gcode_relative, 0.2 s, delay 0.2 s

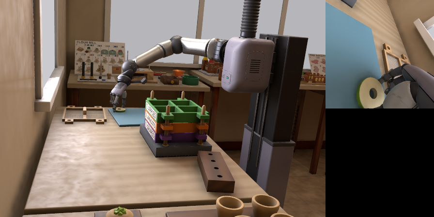R 538 -197 22, -1 0 -100, 65 76 0, 36, tips 13 5 105, 13 72 105, 5 37 62, -8 34 54. Base. Camera 706 1284 420, -24 -94 -25, -97 23 7

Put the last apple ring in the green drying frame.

G91 G1 X-0.4 Y1.4 Z8.1 A0.0 B0.0 C0.0 S20.8
M100 (index) -0.1 -1.2 0.0
M100 (middle) 0.0 0.1 -1.2
M100 (ring) 0.0 0.0 -1.4
